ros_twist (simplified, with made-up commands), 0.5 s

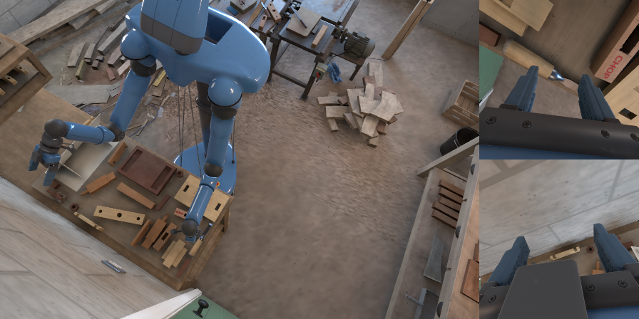R 707 -278 1342, 78 -8 -62, -16 -98 -8, 94. L 558 319 913, 1 0 -100, -92 -39 0, 57. Base. Camera 657 568 2443, -36 -16 -92, -50 86 5

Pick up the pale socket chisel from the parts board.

right_twist: {linear: {x: 0.000, y: 0.000, z: 0.000}, angular: {x: 0.00, y: 0.00, z: 0.00}}
right_gripper: {position: 0.094}
left_twist: {linear: {x: 0.015, y: 0.019, z: -0.015}, angular: {x: 0.00, y: 0.00, z: 0.72}}
left_gripper: {position: 0.057}
cmd_vel: {linear: {x: 0.000, y: 0.000}, angular: {z: 0.000}}
